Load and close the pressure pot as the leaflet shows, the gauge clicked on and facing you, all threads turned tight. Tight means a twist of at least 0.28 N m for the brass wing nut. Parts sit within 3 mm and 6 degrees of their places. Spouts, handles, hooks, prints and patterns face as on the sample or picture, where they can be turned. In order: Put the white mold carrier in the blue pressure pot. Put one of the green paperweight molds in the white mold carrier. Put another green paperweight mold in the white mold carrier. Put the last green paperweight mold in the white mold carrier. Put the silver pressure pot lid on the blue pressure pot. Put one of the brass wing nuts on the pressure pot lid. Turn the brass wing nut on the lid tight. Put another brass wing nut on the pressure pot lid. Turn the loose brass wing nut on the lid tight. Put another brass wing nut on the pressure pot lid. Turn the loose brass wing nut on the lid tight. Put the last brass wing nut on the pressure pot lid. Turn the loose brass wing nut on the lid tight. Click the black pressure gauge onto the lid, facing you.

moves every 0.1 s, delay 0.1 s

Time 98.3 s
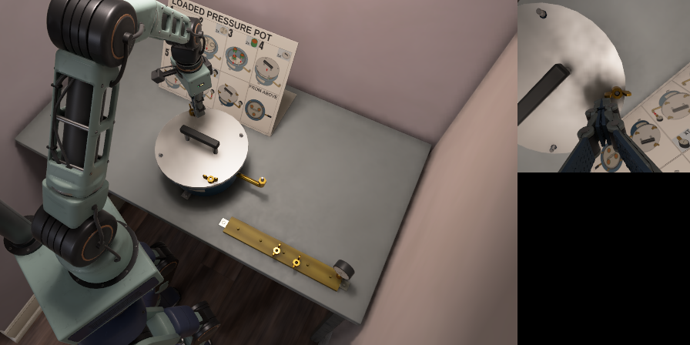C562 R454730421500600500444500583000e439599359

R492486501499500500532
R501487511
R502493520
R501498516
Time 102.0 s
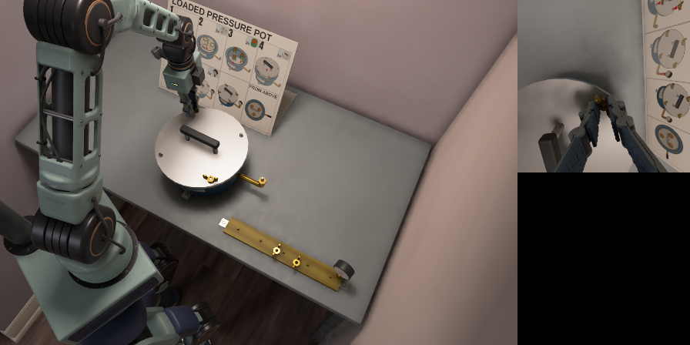C562 R451732426500600499534500594016e431601366

R500500501500535500500
R500500501500527500500
hold
hold
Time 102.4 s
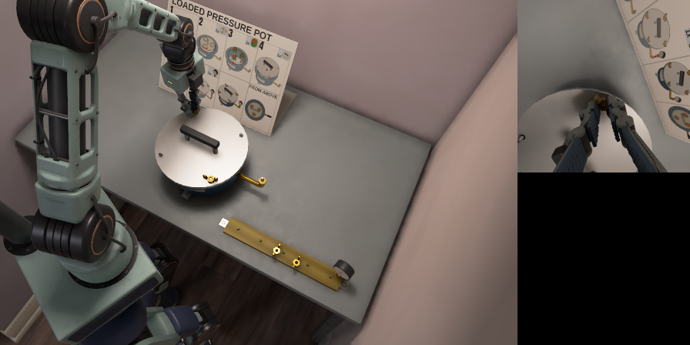C562 R451732426500600499564500577016e428601367

hold
R500500502500519500500
R500500502500535499500
R500500502500526499500
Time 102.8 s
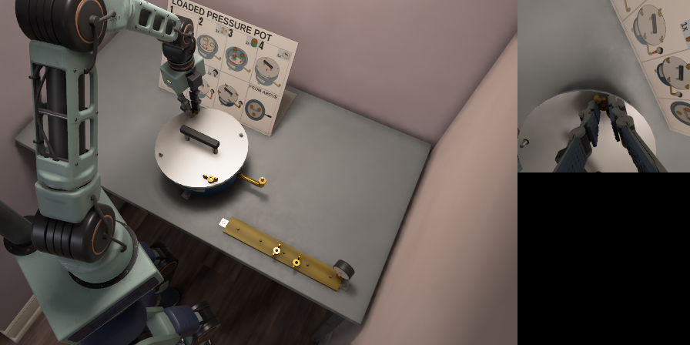C562 R451732426500600499577500564016e426602368

R500500502500510500500
hold
hold
R500500502500518500500
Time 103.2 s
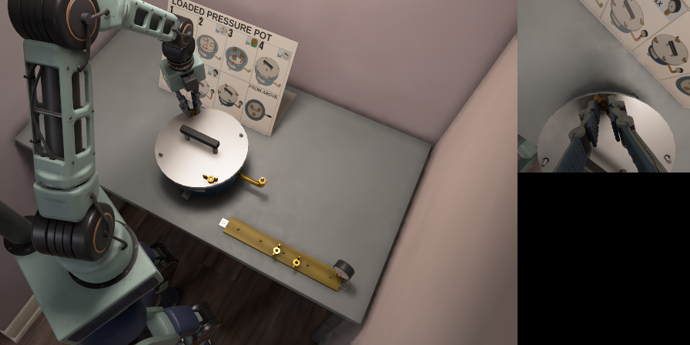C562 R451732426500600499587500550016e425602368

R500500502500534500500
R500500502501527499500
hold
R501500502500501500500
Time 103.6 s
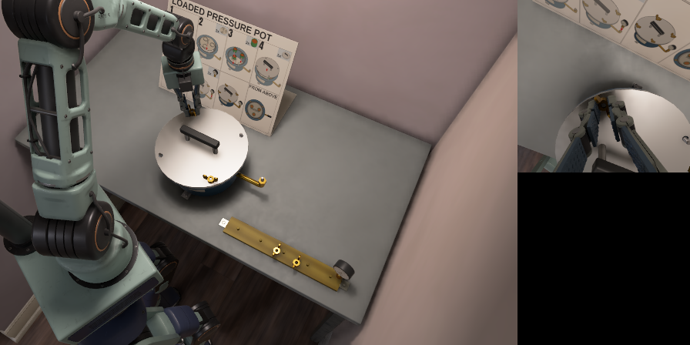C562 R451732426500600499598500518016e422602369

hold
hold
R501500502501499500534
hold
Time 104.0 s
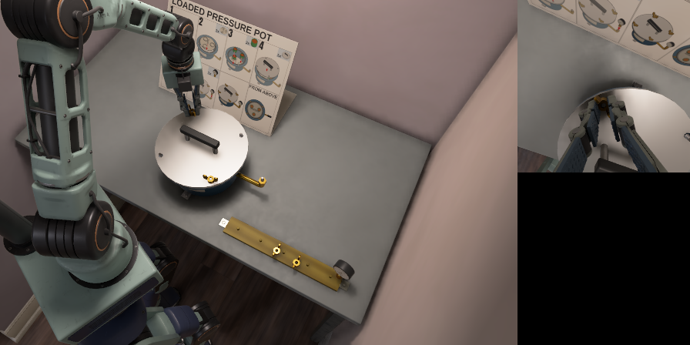C562 R451732426500600499598500518016e422602369

hold
hold
hold
hold
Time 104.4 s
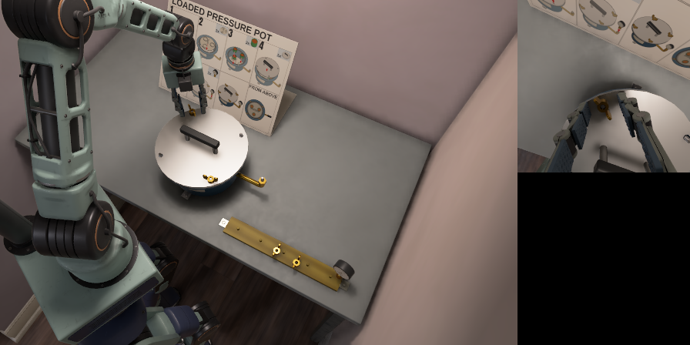C562 R451732427500600499598500519050e423602369

R500500500500497500500
R500500500500478500500
R500500500500459500500e515499494
R500500500500449500500
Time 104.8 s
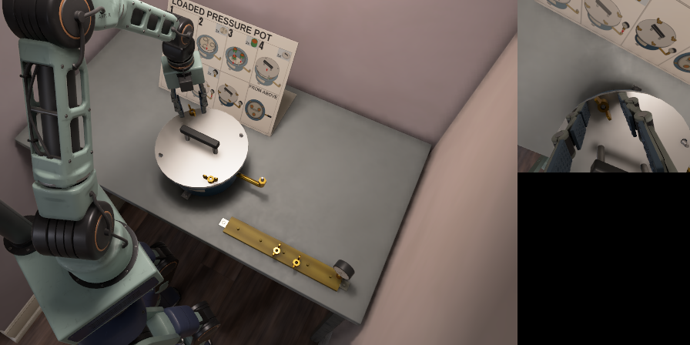C562 R451732427500600499592500540050e426602368

R500500500500448500500
R500500500500447501500
R500500499500447501500
R500500499500447500500
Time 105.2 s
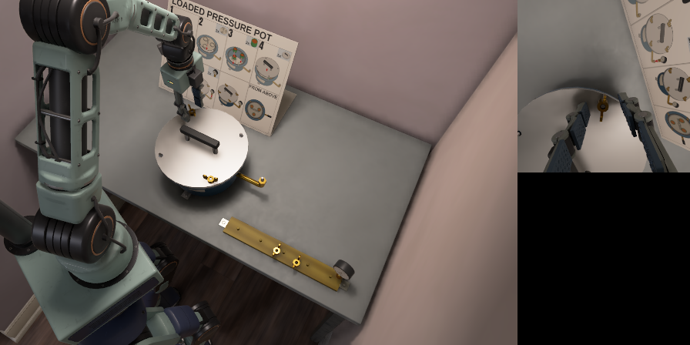C562 R451732427500600499538500593050e432602366

R499500500500447500500
R500500500500448501500
R501500500500448501500
R500500500500447500500
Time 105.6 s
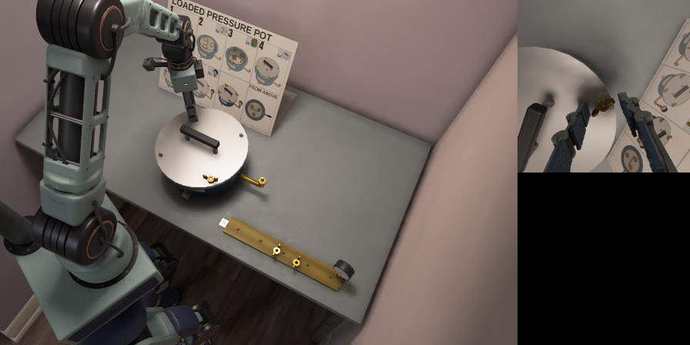C562 R451732426500600499461501592050e438602364

R499500500500447500500
R500500500500448501500
R501500500500448501500
R501500500500448500500
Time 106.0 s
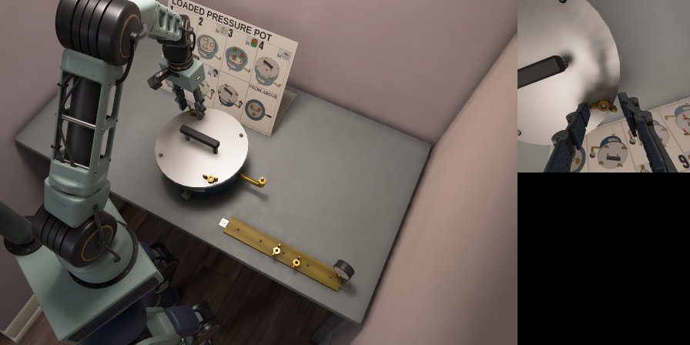C562 R451732426500600499407500537050e445603362

R500500500500451500500
R499500500500470500500
R500500500500489500500
hold
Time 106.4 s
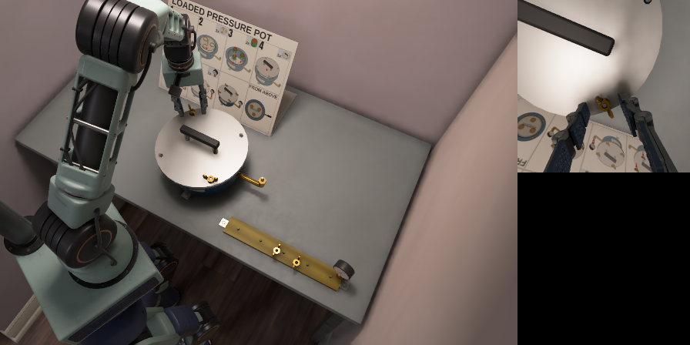C562 R451732426501600499402500482050e448604361

hold
R500500500500501500460
R500500500500501500460
R500500500500500500460
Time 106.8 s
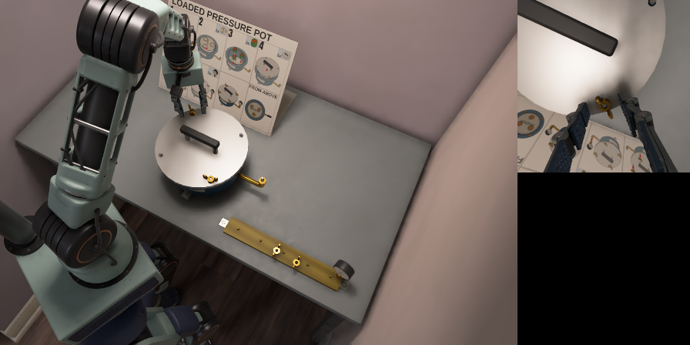C562 R451732426501600499402500482047e448604361

R500500500500500500466
hold
hold
hold
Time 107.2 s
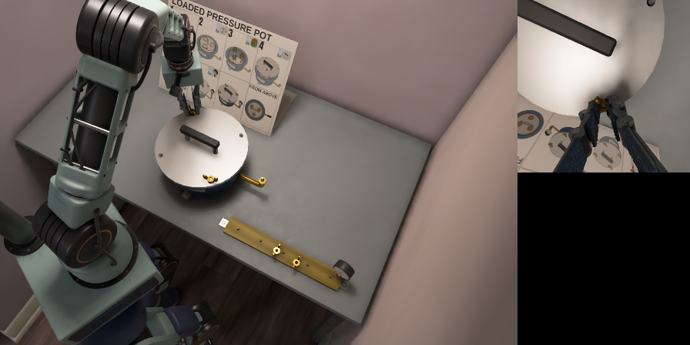C562 R451732426500600499402500482016e448604361

hold
hold
hold
R501500501500519500500e498499501
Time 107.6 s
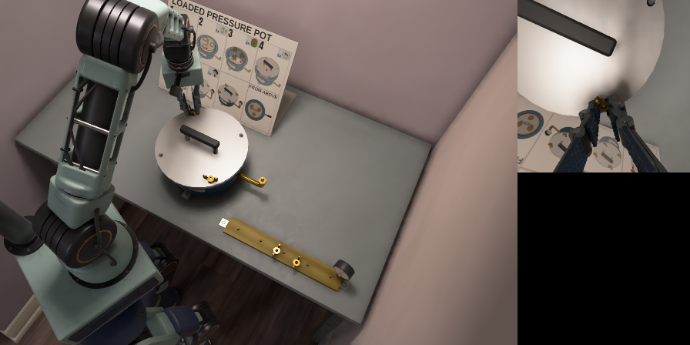C562 R451732426500600499402500482016e448604361

R501500501500536500500
R501500501500528500500
hold
hold
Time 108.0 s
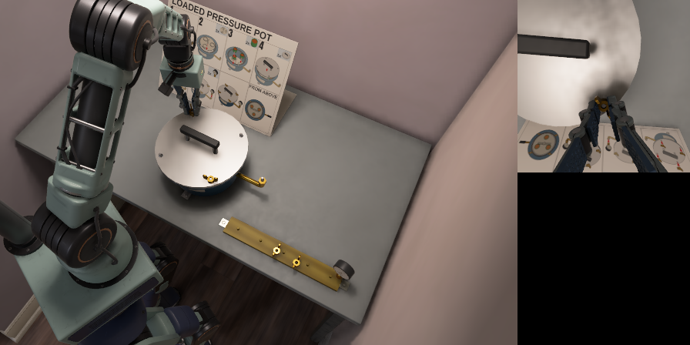C562 R451732426500600499401500516016e446603362

hold
R501500501500520500500
R501500501500536499500
R501500501500527499500
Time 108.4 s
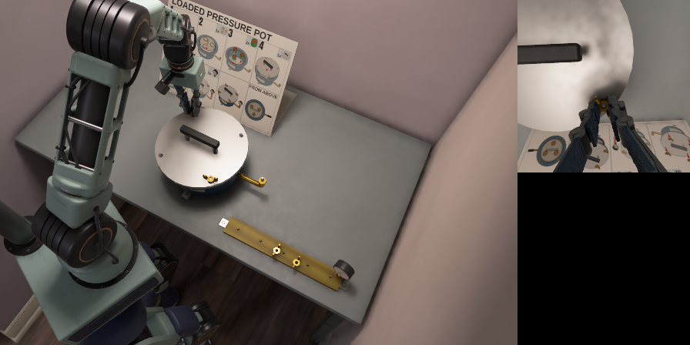C562 R451732426500600499409500541016e444603363

hold
R501500501500502500500
hold
R501500501500504500500
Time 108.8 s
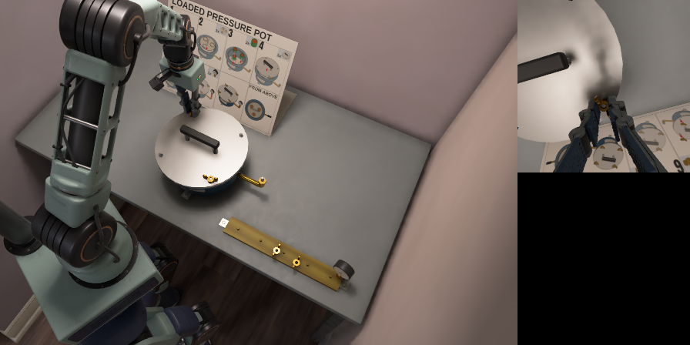C562 R451732426500600499413501549016e443603363

R501500501500520499500
R501500501500534499500
R501500501500526499500
hold
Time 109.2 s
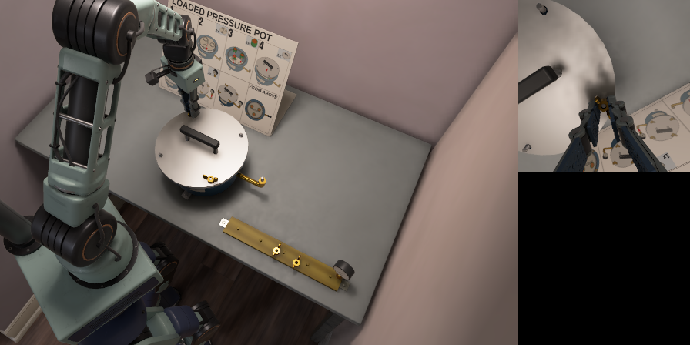C562 R451732426500600499434501575016e440602364

hold
hold
R501500501500520500500
R501500501500536499500
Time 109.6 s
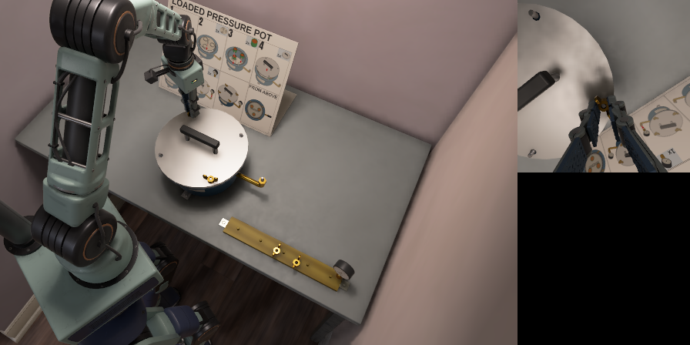C562 R451732426500600499443501582016e439602364

R501500501500527499500
hold
hold
R501500501501501500500
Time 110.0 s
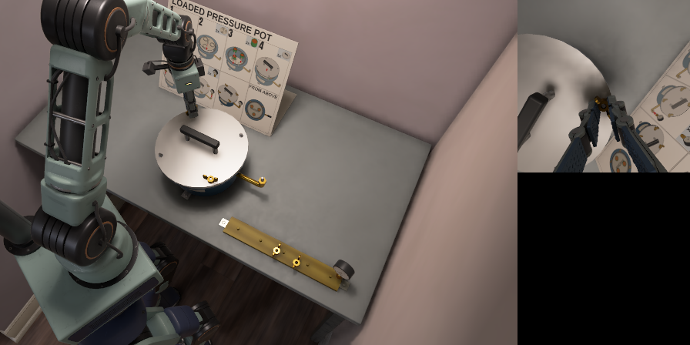C562 R451732426500600499464501593016e437602365

hold
hold
R501500501500519499500
R501500501500535499500
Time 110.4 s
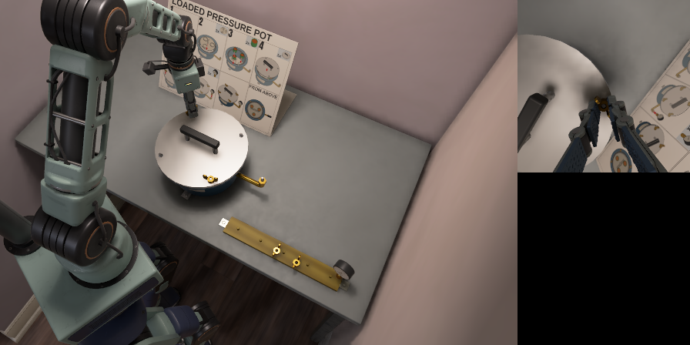C562 R451732426500600499475501597016e436602365

R501500501500527499500
hold
R501500501500502500500
hold
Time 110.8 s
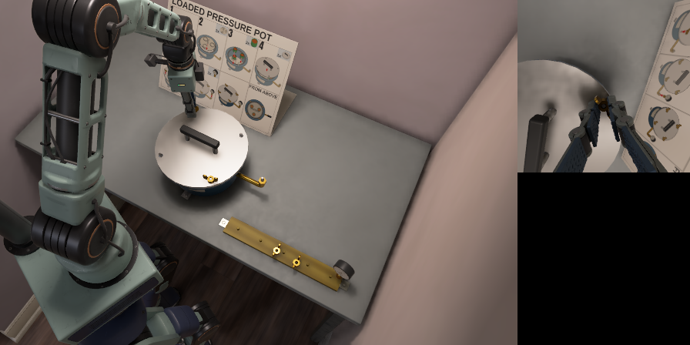C562 R451732426500600499498501600016e434602365

hold
R501500501500520499500
R501500501500536499500
R501500501500527499500
R501500501500511500500
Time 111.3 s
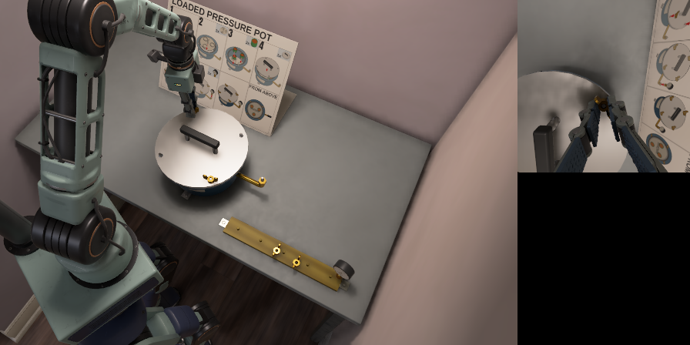C562 R451732426500600499529501596016e431602366

hold
hold
R501500501500519499500
R501500501500536499500
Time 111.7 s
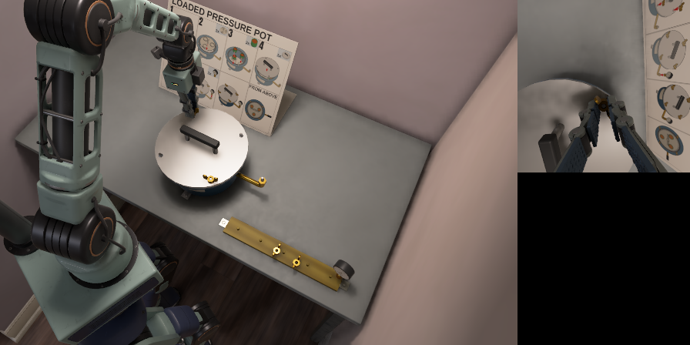C562 R451732426500600499536501593016e430602367

R501500501500527499500
hold
R501500501500502500500
hold
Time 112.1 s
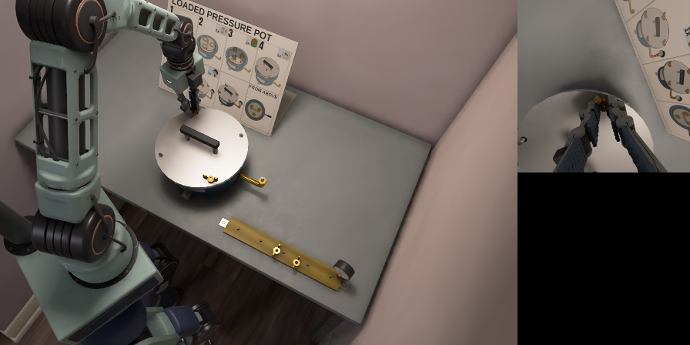C562 R451732426500600499563501578016e428602367

hold
R501500501500519499500
R501500501500536499500
R501500501500528499500
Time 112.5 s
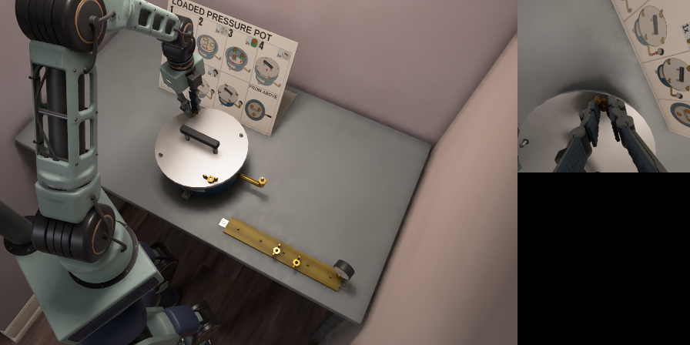C562 R451732426500600499576501564016e426602368

hold
hold
hold
R501500501501520500500e498500500
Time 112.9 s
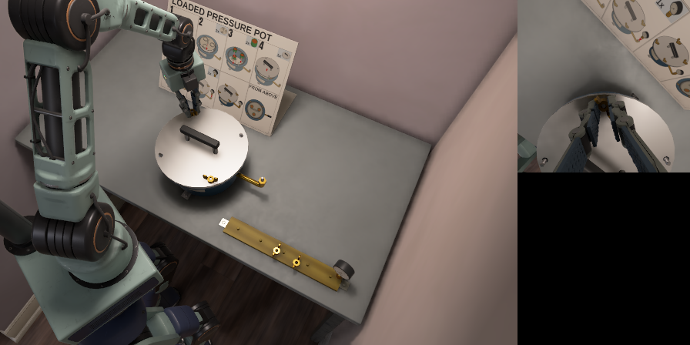C562 R451732426500600499586500551016e425602368

R501500501500536499500
R501500501500528499500
hold
hold
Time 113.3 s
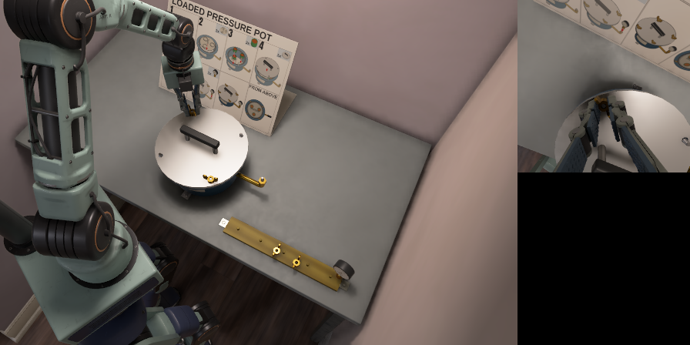C562 R451732426500600499598500519016e423602369

hold
R501500501501501500534
hold
hold
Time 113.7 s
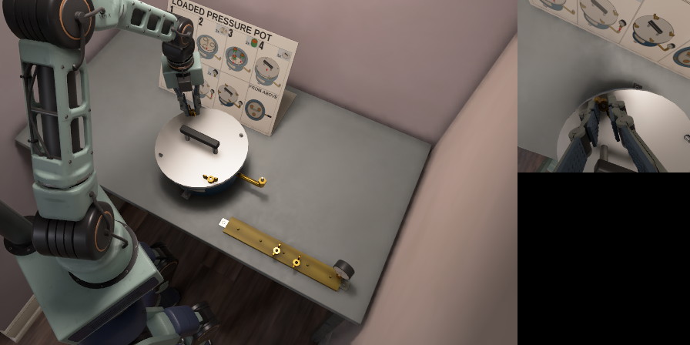C562 R451732427500600500598500518019e423602369

hold
hold
hold
R500500500500488500500
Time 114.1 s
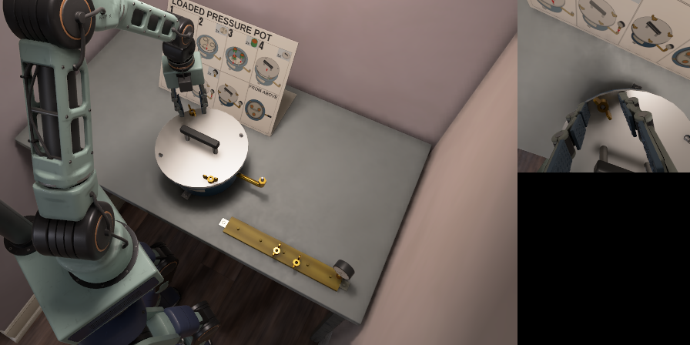C562 R451732427500600500598500518050e423602369

R500500500500467500500
R500500500500453500500
R500500499500448500500
R500500500500447500500
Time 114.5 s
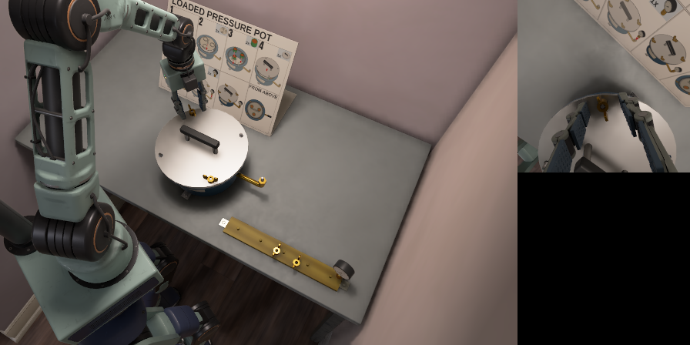C562 R451732427500600500577500563050e428602367

R500500500500447500500
R500500500500447501500
R500499500500447501500
R500499500500447500500
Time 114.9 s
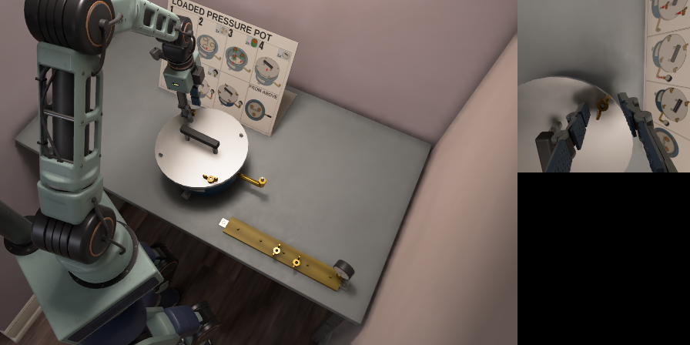C562 R451732427500600500509500600050e434602365

R500500500500448500500
R500501500500448500500e518502495
R500500500500448500500
R500500499500447501500
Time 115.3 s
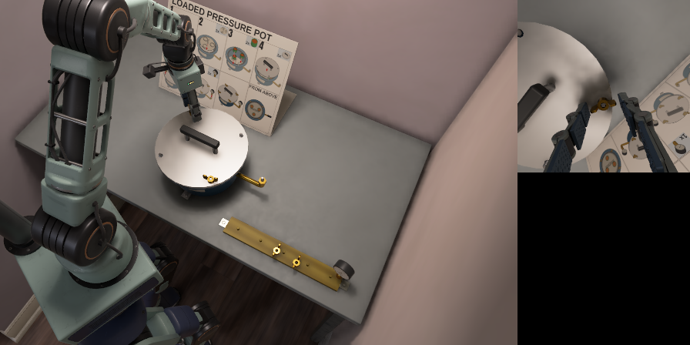C562 R451732427501600500435501576050e441602363

R500500500500448501500
R500500500500447500500
R500500500500448500500
R500500500500460500500
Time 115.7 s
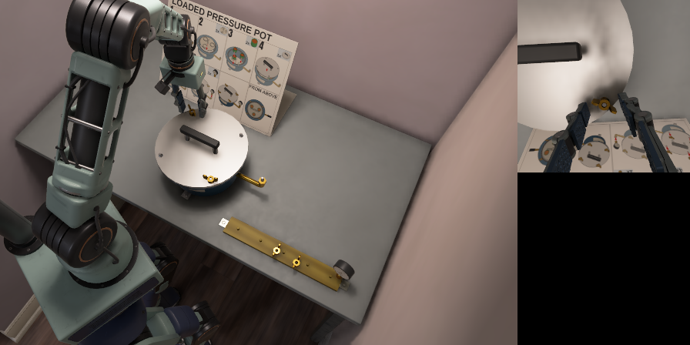C562 R451732427501600500400501509050e447603361

R500500500500480500500
hold
hold
R500500500500501500460
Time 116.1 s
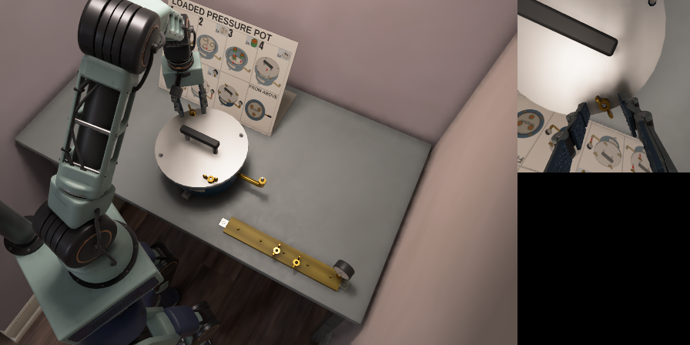C562 R451732426501600500402501481050e449604361

R500500500500500500460
R500500500500500500460
R500500500500500500467
hold
